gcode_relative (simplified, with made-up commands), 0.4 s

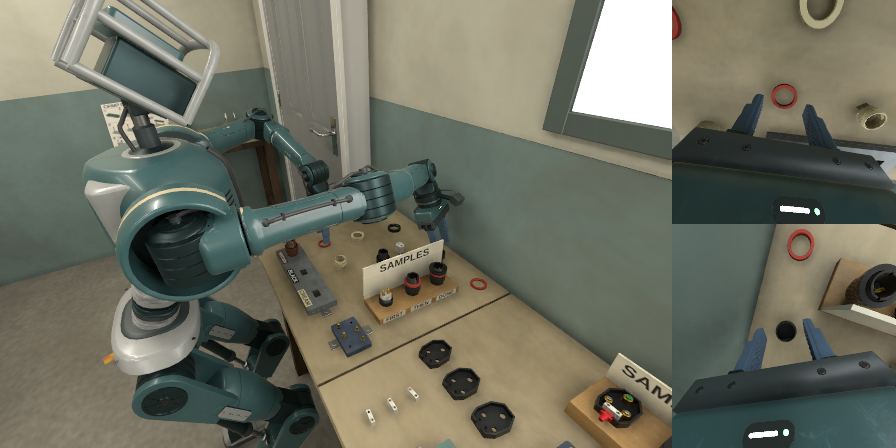R 642 -132 63, 18 -29 -94, -87 -50 -1, 52. L 388 117 39, 0 0 -100, -8 -100 0, 56. Base. Camera 103 -684 598, 33 79 -53, 90 -43 -8

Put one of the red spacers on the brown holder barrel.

T2 G91 G1 X1.3 Y-0.2 Z-5.2 A0.1 B-0.1 C0.5 S55.8
